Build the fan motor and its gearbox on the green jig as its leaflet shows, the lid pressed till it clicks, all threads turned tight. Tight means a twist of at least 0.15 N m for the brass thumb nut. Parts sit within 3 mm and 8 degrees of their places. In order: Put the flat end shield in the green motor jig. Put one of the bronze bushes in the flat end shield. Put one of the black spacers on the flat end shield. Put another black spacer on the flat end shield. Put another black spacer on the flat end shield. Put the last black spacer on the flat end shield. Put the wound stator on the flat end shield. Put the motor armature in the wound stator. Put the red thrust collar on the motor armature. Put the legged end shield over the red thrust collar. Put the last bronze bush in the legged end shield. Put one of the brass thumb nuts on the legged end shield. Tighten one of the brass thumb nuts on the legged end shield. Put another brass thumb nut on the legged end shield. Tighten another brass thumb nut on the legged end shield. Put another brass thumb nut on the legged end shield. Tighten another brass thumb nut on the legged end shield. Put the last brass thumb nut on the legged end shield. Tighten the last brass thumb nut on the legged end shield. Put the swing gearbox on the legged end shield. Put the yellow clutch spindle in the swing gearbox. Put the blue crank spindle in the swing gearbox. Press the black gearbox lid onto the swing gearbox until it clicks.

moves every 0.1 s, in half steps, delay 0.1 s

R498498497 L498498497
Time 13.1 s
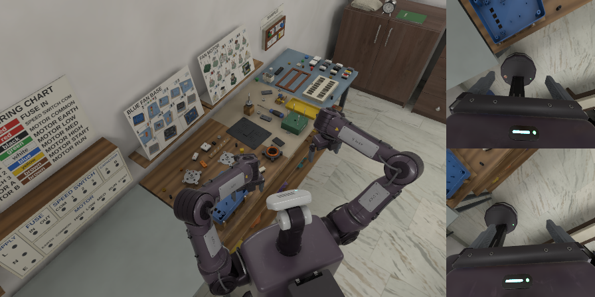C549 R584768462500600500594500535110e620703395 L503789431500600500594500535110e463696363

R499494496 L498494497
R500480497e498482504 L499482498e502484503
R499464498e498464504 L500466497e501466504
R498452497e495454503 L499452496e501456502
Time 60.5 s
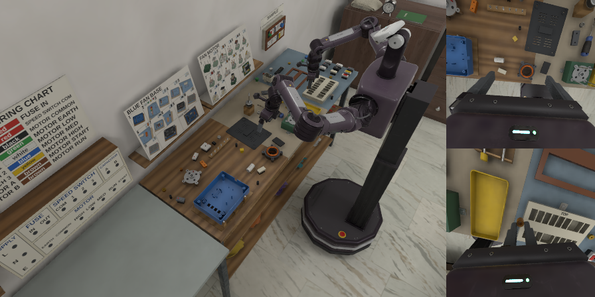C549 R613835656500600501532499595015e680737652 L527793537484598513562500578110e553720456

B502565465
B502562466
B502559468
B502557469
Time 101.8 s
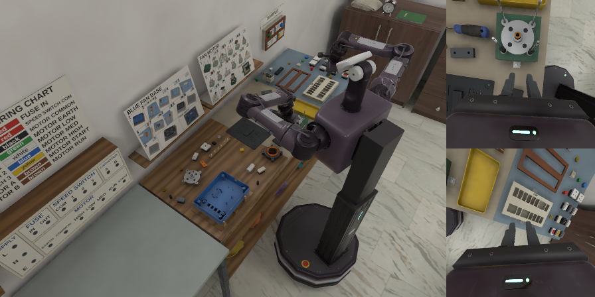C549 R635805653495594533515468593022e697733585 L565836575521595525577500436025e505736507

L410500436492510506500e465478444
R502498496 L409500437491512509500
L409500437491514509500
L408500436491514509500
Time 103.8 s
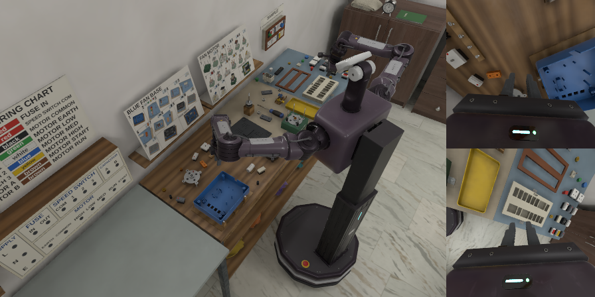C549 R635805653495594533515468593022e697733585 L465837512488599496536500407025e488737450

L407498441496514512500e503518473
L408498440496514512500e504516475
L408498440496514512500
L408496440498514514500
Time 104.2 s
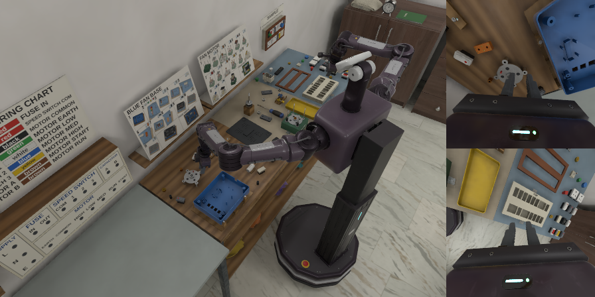C549 R635805653495594533515468593022e697733585 L441837498478597494524500403025e489741441

L408498440498512514500
L410498439498510511500
L409498442499508508500
L415502445499506508500e493514517
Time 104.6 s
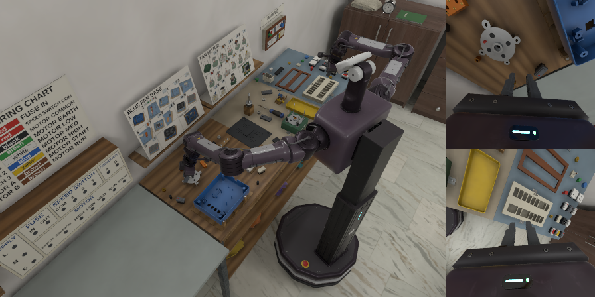C549 R635805653495594533515467593022e697733585 L421836485469595495516500401025e489743439

L424512451499506506500e490522527
L443528462
L468542479
L490542493
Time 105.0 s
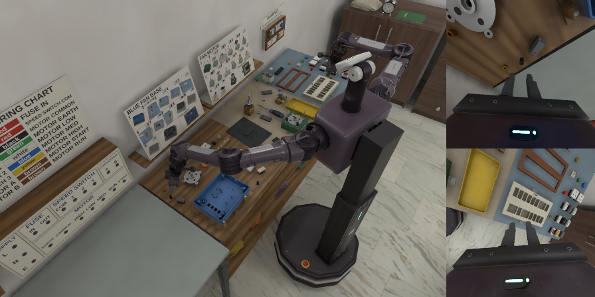C549 R635805653495594534515467593022e697733585 L405841476467594496512500401025e488748445

L500532497
L503518498
L503506500501500502500
hold
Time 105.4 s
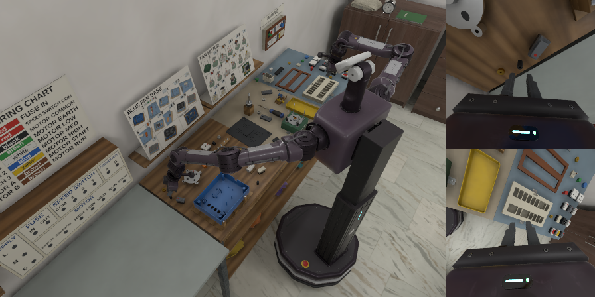C549 R635805653495594533515468593022e697733585 L404848476466594496512500401025e488750447

hold
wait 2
L504496499
L506496501
hold
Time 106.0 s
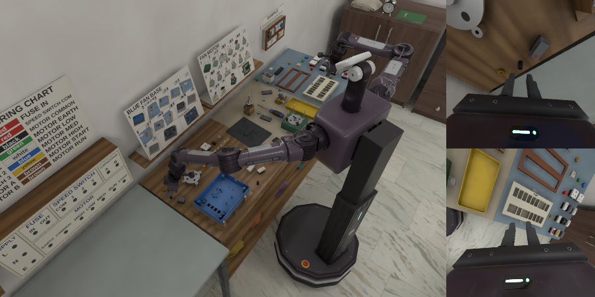C549 R635805653495594533515467593022e697733585 L405848476466594496512500401025e488750446

hold
hold
L503512500
L503526500
L503536500
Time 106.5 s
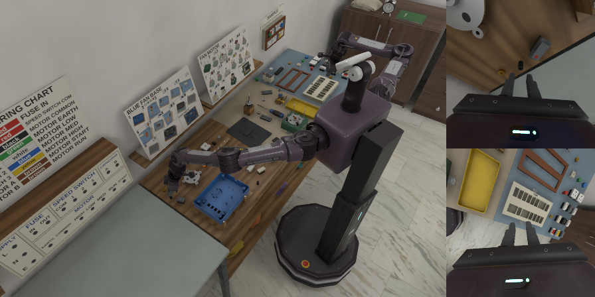C549 R635805653495594533515467593022e697733585 L405849476466594496513500401025e488750447

L503538500
L503532500
L503520500
L503510500
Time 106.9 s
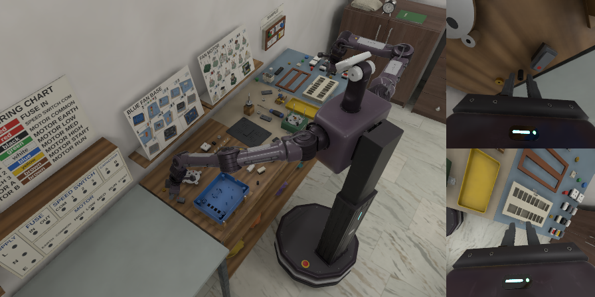C549 R635805653495594533515468593022e697733585 L405857477466594496512500401025e488755451

hold
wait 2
L503496498500500500476
hold
L502498499
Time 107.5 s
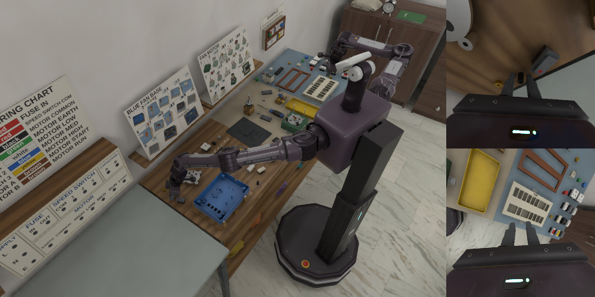C549 R635805653495594533515467593022e697733585 L405858477466594496512500401025e488755451

hold
hold
hold
L504490499
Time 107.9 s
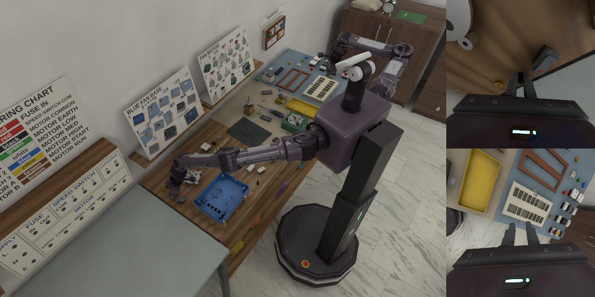C549 R635805653495594533515468593022e697733585 L405858477466594496512500401012e488755452

L504474499
L507452503
L520432511500502500500
L542430524500504500500
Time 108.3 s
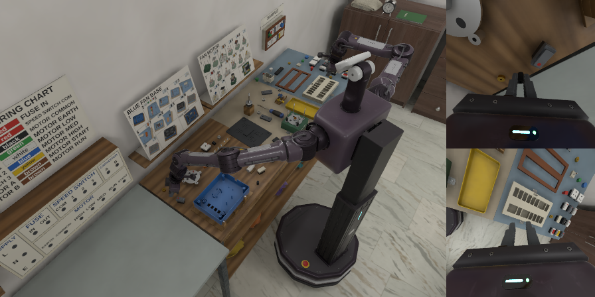C549 R635805653495594533515467593022e697733585 L406849478466594496512500401012e488750446

L567444543500508500500
L584460556499512498500
L590472561499516498500
L590478564500518500500e505490487
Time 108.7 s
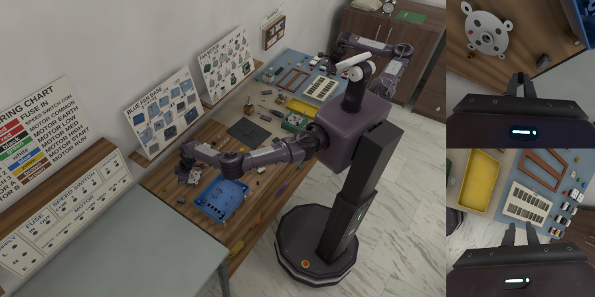C549 R635805653495594533515467593022e697733585 L420840487466594498505500400012e490746438

L590478564500520500500e503490493
L593478562499520498500e498494501
L592480560499520498500e497494510
L590480561500520500500e496490515
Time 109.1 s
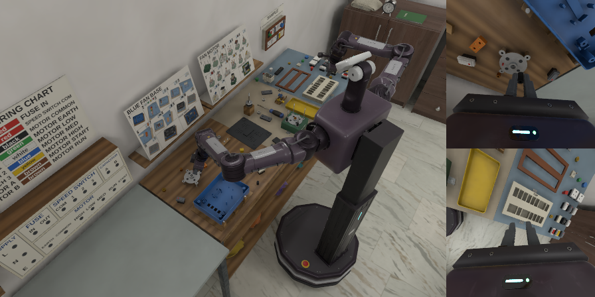C549 R635805653495594533515468593022e697733585 L443835502466594504488499401012e491744434

L591478563502520499500
L591478563502522499500
L590478561500522500500
L590478561499520498500
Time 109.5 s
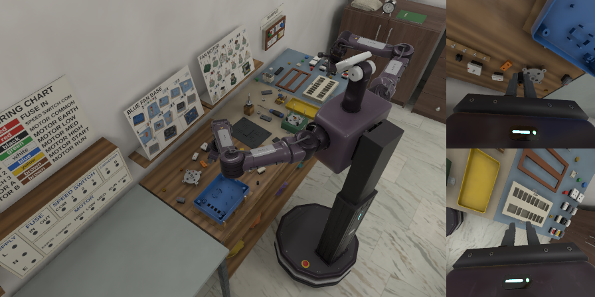C549 R635805653495594533515468593022e697733585 L463830516466594510472500404012e490743439

L590478561499520498500
L590480561500520500500e488484563
L590478561500520500500e490478566
L590476561500522500500e493480573
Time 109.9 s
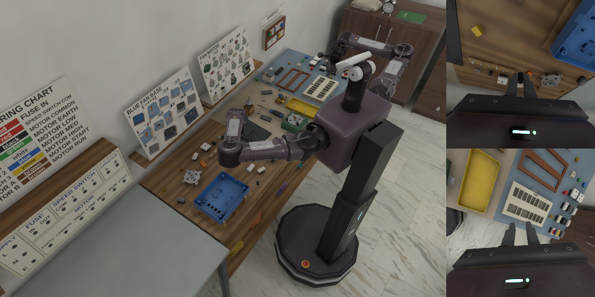C549 R635805653495594533515468593022e697733585 L483825530468594514458499409012e487739451

L591478563502522499500e499472582
L590478561500520497500e506460589
L590476561499518498500e514448593
L588478558500516500500e523454594
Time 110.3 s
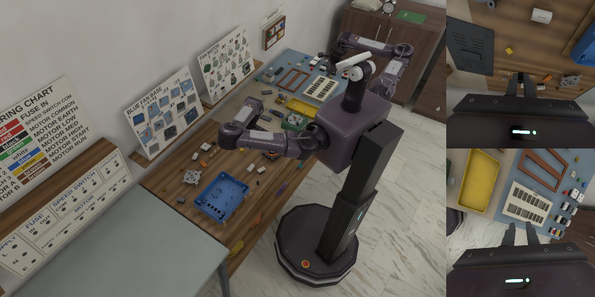C549 R635805653495594533515468593022e697733585 L503821543471594519444500417012e489731470

L587480556500514500500e530452591
L578480550502510499500e535464583
L565482542500506500500e530480570
L548488530e525490553
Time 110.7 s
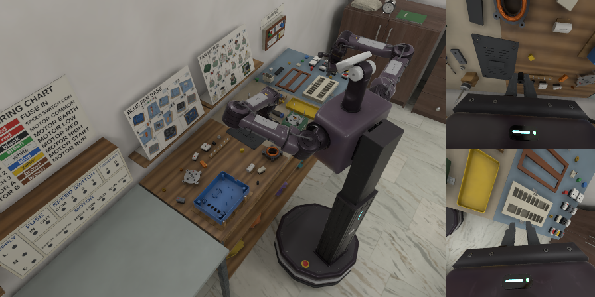C549 R636805653495594533515468593022e697733585 L520817555473594521438499422012e496723488

L531492520e521486537
L518494512e513490522
L507496503502500499500e506494508
hold
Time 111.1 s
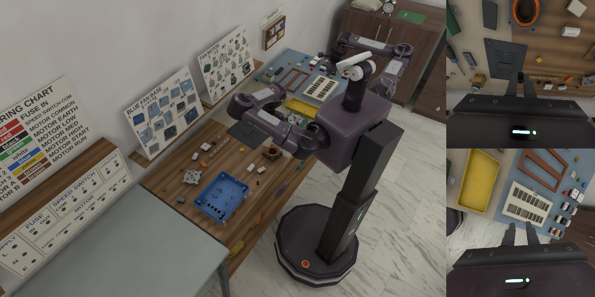C549 R636805653495594533515468593022e697733585 L525816558473594521438500422012e499721493

hold
hold
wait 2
L498500497
L497500495
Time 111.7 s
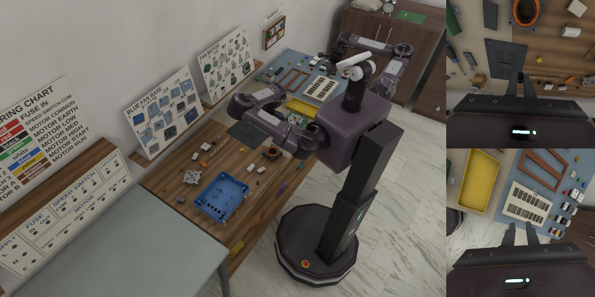C549 R636805653495594533515468593022e697733585 L525816558473594521438500422012e499721492

hold
hold
hold
B500498501
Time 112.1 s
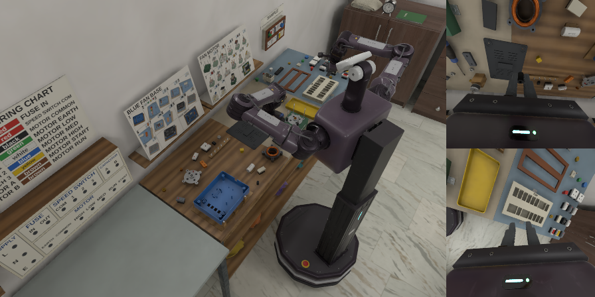C549 R636805653495594533515468593022e697733585 L524816558473594521438500422012e499721492

B500494504
B500487509
B500480514
B501473518
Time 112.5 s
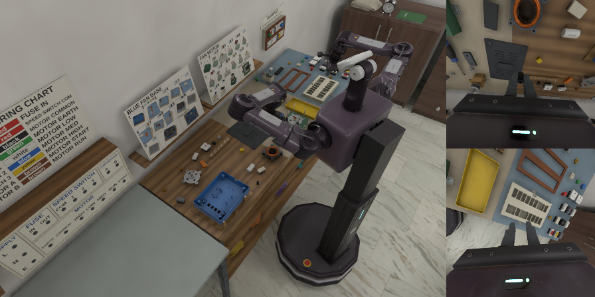C549 R635804656495594533512467594022e699733590 L526816558473594521440500420012e503721492

B501467521
B501462525
B501457529
B502452532
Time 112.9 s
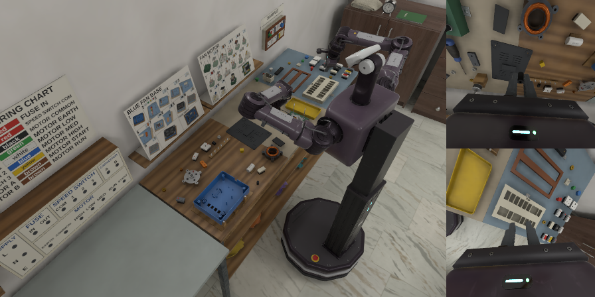C549 R634805668492594533505468594022e703733607 L533816562471594518446500416012e515721494

B502449535
B502446537
B502443539
B503441540
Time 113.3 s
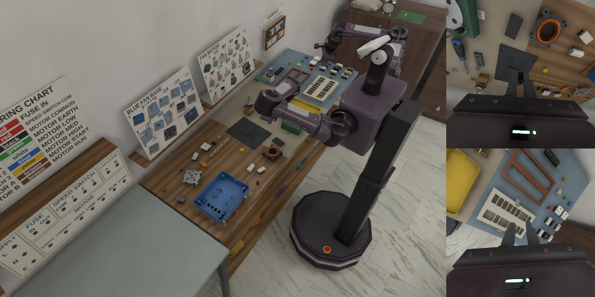C549 R632805682489594532496468595022e705733624 L542816566470594515454500411012e528721497

B503440540
B503440540
L500500497 B502441540
B502442539
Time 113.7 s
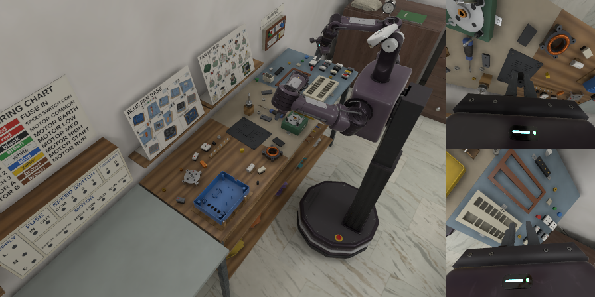C549 R626805702484594530483468593022e706733658 L553816575468594511467500406012e550721504

B502444537
B502447535
B502451533
B502456530
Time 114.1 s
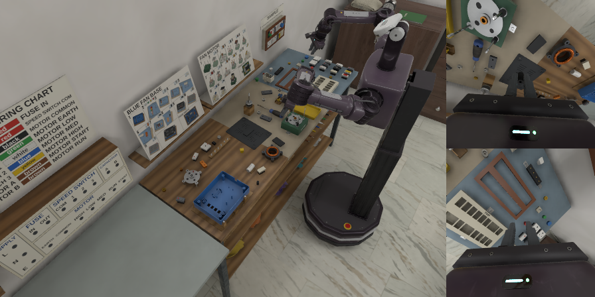C549 R620805716481594528473468591022e704733681 L561816582467594507478500403012e566721512

B502461527
B501466523
B500472519
B500479514
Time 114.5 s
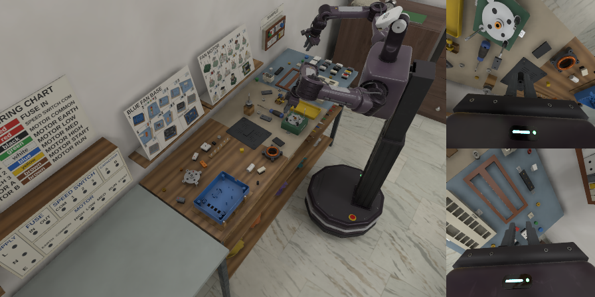C549 R614805725479594527466468588022e701733697 L565816587466594505485500401012e576721517

B500485510
B500492506
hold
hold
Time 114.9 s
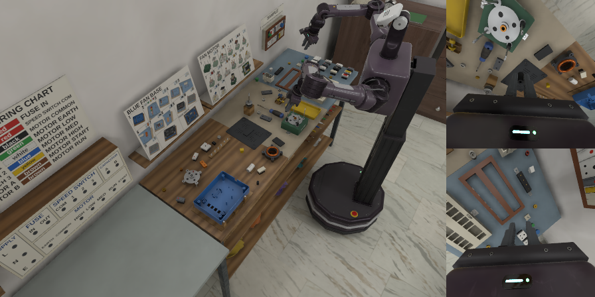C549 R613805728479594526465468588022e700733701 L566816589466594504487500401012e578721519

hold
hold
hold
hold
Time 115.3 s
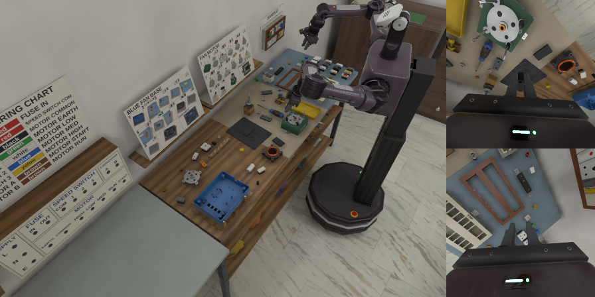C549 R612805728479594526465468588022e700733701 L566816588466594504487500401012e578721519

hold
hold
L510498510
L520494528
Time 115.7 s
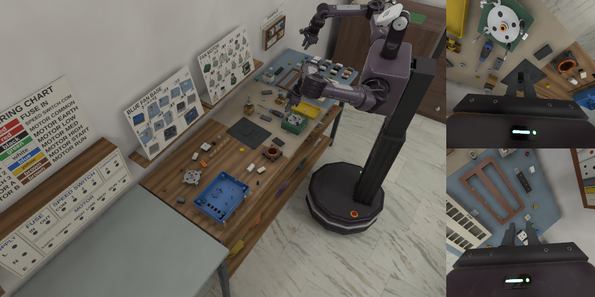C549 R612805727479594526465468588022e700733701 L567816590466594505487500401012e578721521

L533490550e510474566
L546488568e517470586
L552486576e519482592
L550490575e527478586
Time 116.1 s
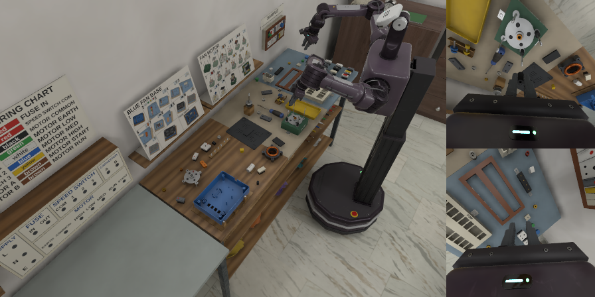C549 R613805728479594526465468588022e700733701 L575814601466594504487499401012e580717532

L538504557503502500500e525484570
L525520536
L512524516
L504522502
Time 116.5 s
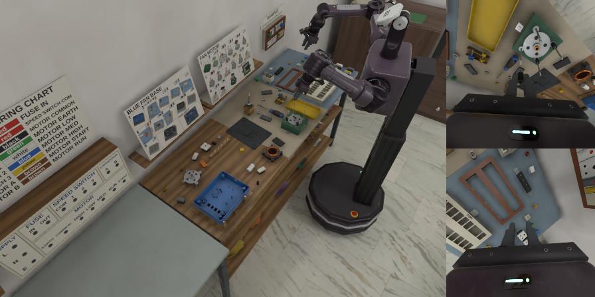C549 R613805728479594526465468588022e700733701 L582816613466594505486500401012e585714547

L500512497
hold
hold
hold
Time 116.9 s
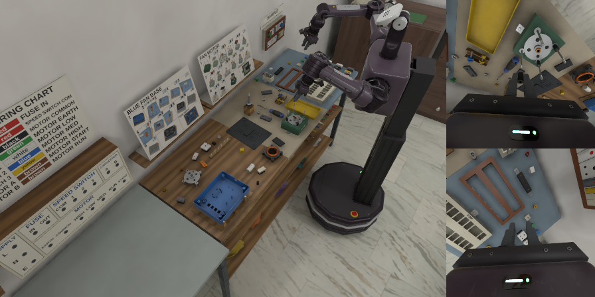C549 R612805728479594526465468588022e700733701 L582819613466594505486501401012e585716549

hold
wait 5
L502502496
L502506496
L502510496
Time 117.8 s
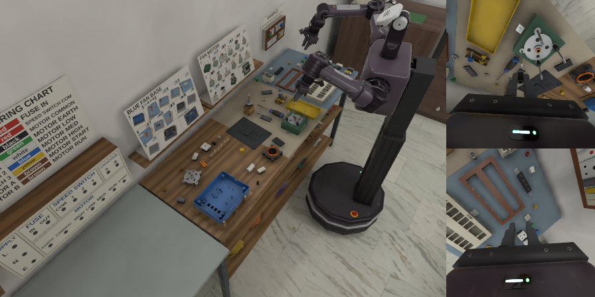C549 R613805728479594526465468588022e700733701 L582819613466594505486500401012e585717549

L503510498
L503510498
L503510498
L502510496
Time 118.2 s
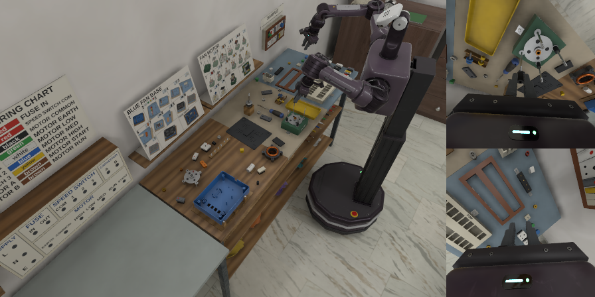C549 R612805728479594526465468588022e700733701 L582821613466594505486500401012e584718550

L502508496
L502508496
L500508497
L500508497
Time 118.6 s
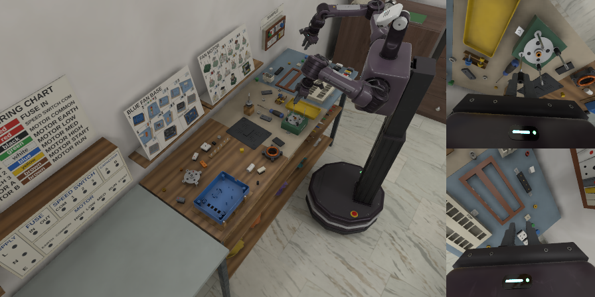C549 R612805728479594526465468588022e700733701 L583823613466594505486500401012e584719550

L502510496
L502510496
L502510499
L502510499
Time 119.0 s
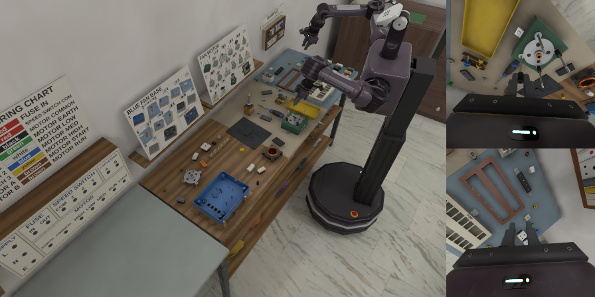C549 R612805728479594526465468588022e700733701 L582826613466594505486500401012e584721551

L500508497
L500504497
hold
hold
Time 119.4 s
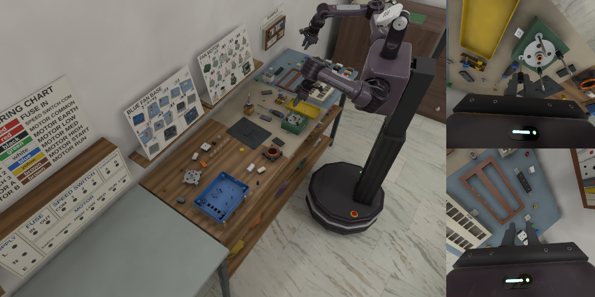C549 R612805728479594526465468588022e700733701 L582828613466594505486500401012e584722552

L502500496
L502510496
L500522497
L500536497
L502544499
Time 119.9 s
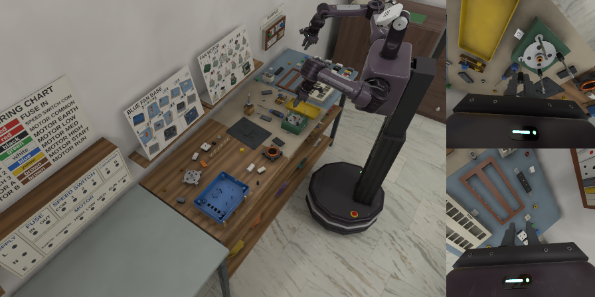C549 R613805728479594526465468588022e700733701 L582831613466594505486501401012e583725553

L503548498500500500500
L500544497
L500534497e502518513
L502524496
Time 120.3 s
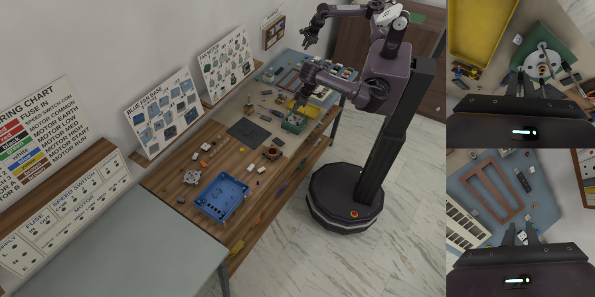C549 R612805728479594526465468588022e700733701 L582842613466594505486500401012e583731556

L502514496
L502508499
L502504499
hold
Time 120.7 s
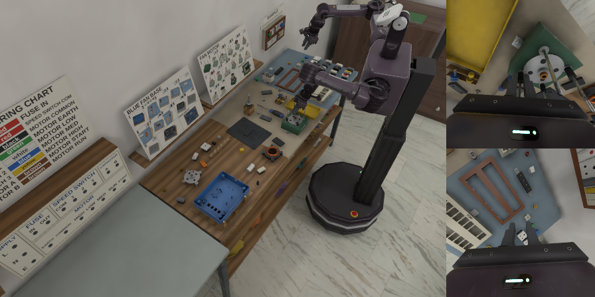C549 R613805728479594526465468588022e700733701 L582845613466594505486500401012e583732557

hold
L500500497500500500512
hold
hold
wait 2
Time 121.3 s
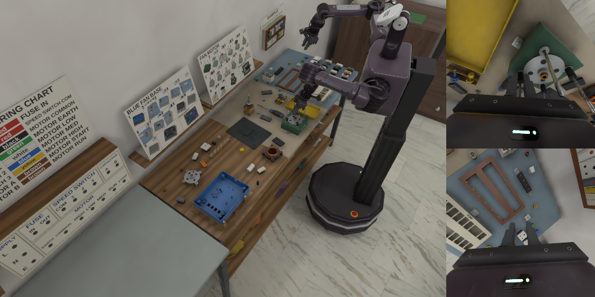C549 R613805728479594526465468588022e700733701 L582845613466594505486500401019e583732557

hold
L503490498
L503474498
L500452497
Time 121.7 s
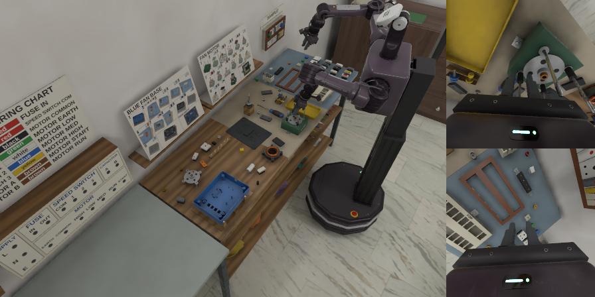C549 R612805728479594526465468588022e700733701 L583844613466594505486500401024e583731556

L498426494
L496406488500500497500
L494396482e505436455
L489396471499500496500e508434445
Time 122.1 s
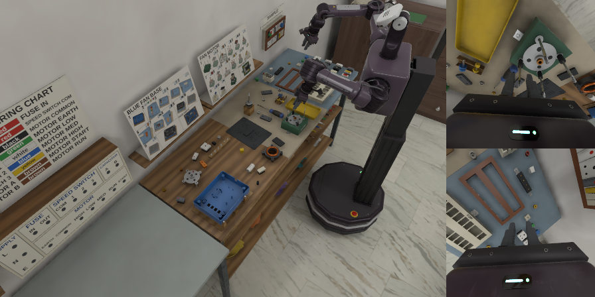C549 R613805728479594526465468588022e700733701 L582827611467594505486501401024e583719548

L484400460498500494500e506446432
L475412444498500494500e504458419
L465428427498500494500
L460450413499498491500
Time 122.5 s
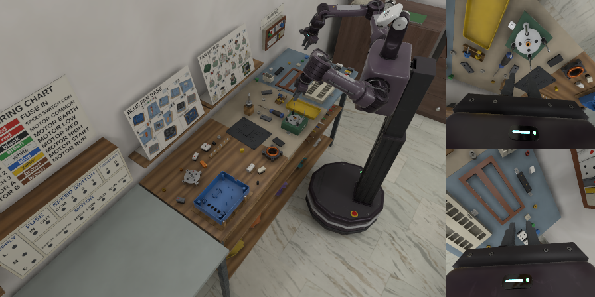C549 R613805728479594526465468588022e700733701 L577806602470595505486500401024e584709529

L456474404499498491500
L454494400499500491500
L454512400499500491500e508518411
L453524403497500492500
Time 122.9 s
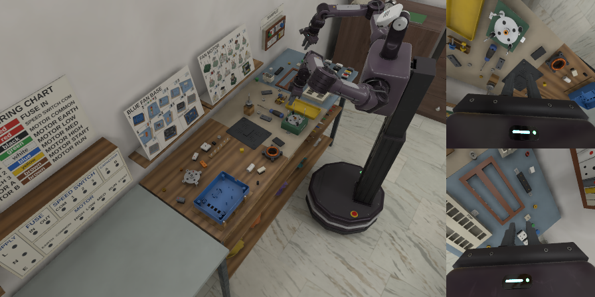C549 R612805727479594526465468588022e700733701 L567802581477597504486501401024e585711506

L454532405498500494500
L457538405500500493500
L457542405499500491500
L457542405497500492500e514530451
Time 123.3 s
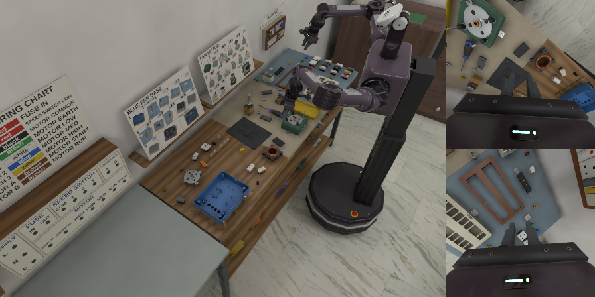C549 R613805728479594526465468588022e700733701 L556809561483599503486501401024e587719490

L456542406498500494500e514536454
L457542408500500493500e513542456
L457542405500498493500e512542465
L456542406498498494500e508544473
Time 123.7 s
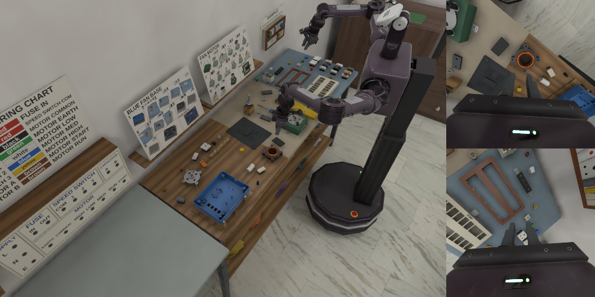C549 R612805727479594526465468588022e700733701 L546819541489599502486501401024e591727479

L458542407497500492500
L457542408498500494500e502530489
L457540408498500494500e498530494
L458542410500500493500e491528504
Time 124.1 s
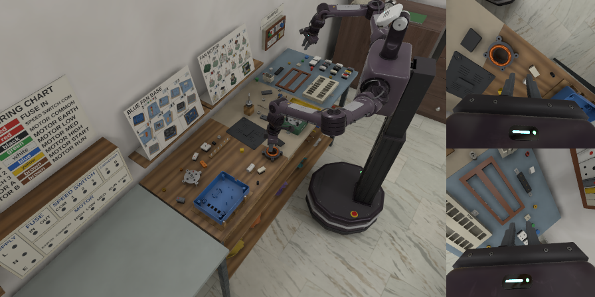C549 R612805727479594526465468588022e700733701 L536829521495600500487500401024e592735475

L457542408499500496500e489526508
L459540411499500496500e485528513
L460536416e481532518
L466538431
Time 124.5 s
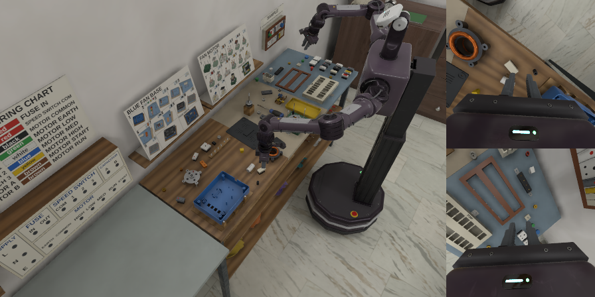C549 R612805727479594526465468588022e700733701 L527837504500600500486500401024e591739476

L479542453
L490538475498500501500
L497528490e490522514
L502518499e495522506
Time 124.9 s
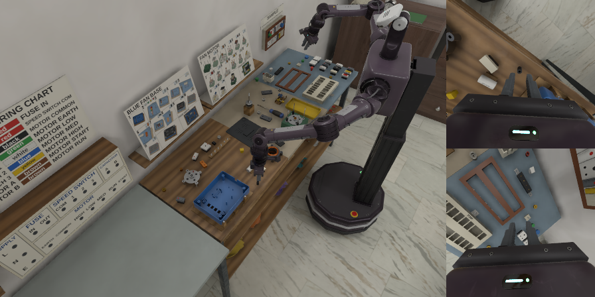C549 R612805727479594526465467588022e700733701 L521847493500600500486500401024e587746480

L504508499500500500500
hold
hold
hold
